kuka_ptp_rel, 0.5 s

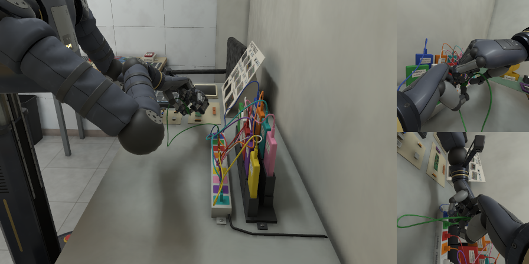R joints 49 12 -87 117 -4 -82 33, 436 96 899, 56 -14 -82, 53 82 22, 7, tips 18 31 106, 18 63 108, 6 44 74, -10 40 66, -21 39 60. L joints 13 38 -29 92 125 -54 -43, 441 85 878, -29 -83 -48, -71 52 -47, 0, tips 19 -37 106, 19 -55 107, 7 -45 62, -10 -43 56, -22 -42 51. Torso joints 705. Base. Camera 382 -842 1265, 9 90 -44, 100 -9 1

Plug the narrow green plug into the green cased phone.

R: GRIP(8.6)
L: GRIP(0.5)
